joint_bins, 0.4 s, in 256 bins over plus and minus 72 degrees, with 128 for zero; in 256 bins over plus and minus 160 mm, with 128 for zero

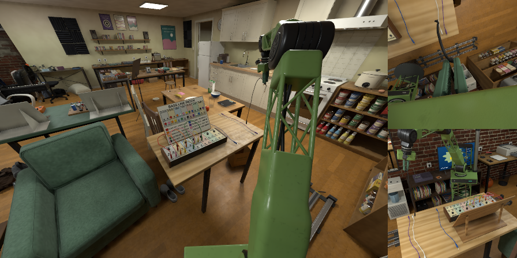R joints 17 35 60 -14 79 -46, 926 -330 1247, 4 -26 -97, 51 -83 24, 9. Torso joints 554. Base. Head -2 35. Camera 28 192 1493, 82 -3 -57, -3 -100 0

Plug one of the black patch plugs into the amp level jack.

126 130 125 128 129 127 0 128 124 134 126 128 128
